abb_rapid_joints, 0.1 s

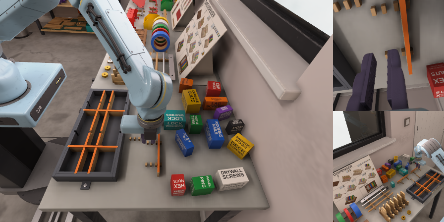R joints 0 55 -36 84 20 62 26, 614 -214 74, 0 0 -100, 100 1 0, 15. Torso joints 517. Base. Camera 630 -509 510, 5 69 -73, 100 -2 6
MoveAbsJ [0.4,54.8,-35.9,84.5,20.1,61.7,25.6], vmax, fine, tool0;
g_MoveTo 15.0;
Set_torso [517.2];
Set_base [0.0,0.0,0.0];

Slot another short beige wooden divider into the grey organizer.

MoveAbsJ [0.4,54.9,-35.9,84.3,20.2,61.7,25.8], vmax, fine, tool0;
